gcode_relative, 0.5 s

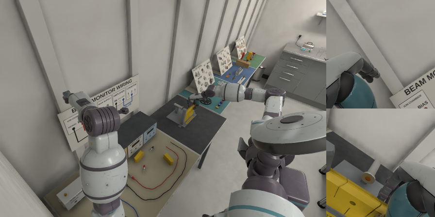R 490 -751 115, 1 0 -100, 98 -18 1, 22, tips 20 35 153, 28 77 155, 5 77 155. L 765 164 609, 51 -16 -85, -81 25 -53, 119, tips 21 14 152, 30 -130 154, 6 -130 154. Base. Camera 269 527 1113, 28 -72 -64, -90 -43 9

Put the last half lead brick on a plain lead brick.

T1 G91 G1 X0.3 Y8.5 Z26.7 A0.0 B0.0 C0.0 S36.3
T1 M100 (thumb) 0.6 -9.2 0.0
T1 M100 (index) 0.4 11.5 -0.5
T1 M100 (middle) -0.1 9.3 0.3
